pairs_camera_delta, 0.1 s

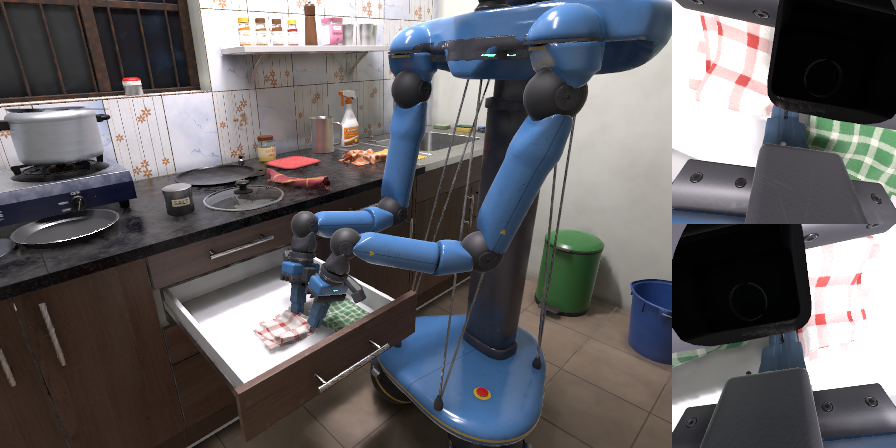R -103 225 1056, -9 100 0, -73 -7 -68, 3. L -54 245 1001, -35 89 29, 73 6 68, 2. Base. Camera 1182, -4 -93 -37

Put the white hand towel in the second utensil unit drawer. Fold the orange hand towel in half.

R: position x=+0 y=-1 z=+1 rotation rx=+0.0 ry=+0.5 rz=+0.2 grip=+16 | L: position x=+0 y=+1 z=-1 rotation rx=-0.4 ry=-0.2 rz=+0.5 grip=+17 | base forward=+0 left=+0 turn_left=+0.0
